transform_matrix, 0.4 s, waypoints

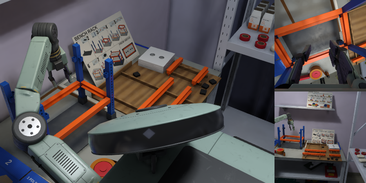R 759 -295 299, 6 -19 -98, -36 -92 16, 49. Base. Camera -38 352 1043, 43 -65 -63, -83 -56 2
matrix: 0.932 -0.357 0.062 0.759 -0.341 -0.921 -0.189 -0.295 0.125 0.155 -0.980 0.299; gripper: 0.049
base: 0.000 0.000 0.000

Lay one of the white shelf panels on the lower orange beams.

matrix: 0.932 -0.357 0.063 0.758 -0.341 -0.921 -0.189 -0.295 0.125 0.155 -0.980 0.298
base: -0.001 -0.014 0.000
